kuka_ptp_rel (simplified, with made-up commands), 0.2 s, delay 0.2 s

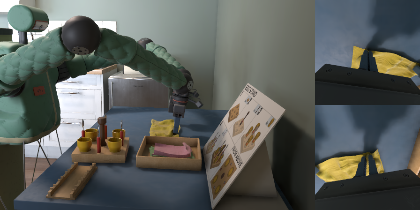R joints 115 21 -124 92 -61 70 49, 805 -27 27, -11 -1 -99, 15 -99 -1, 9. L joints 109 37 -115 100 109 -78 71, 778 149 27, -11 -1 -99, 24 -97 -2, 2. Torso joints 462. Base. Camera 994 -1276 419, -21 95 -22, 98 22 2

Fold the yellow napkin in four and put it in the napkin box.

R: GRIP(4.5)
L: PTP_REL {A1 -0.03, A2 0.09, A3 -0.03, A4 0.11, A5 -0.07, A6 0.05, A7 0.02}
L: GRIP(5.0)
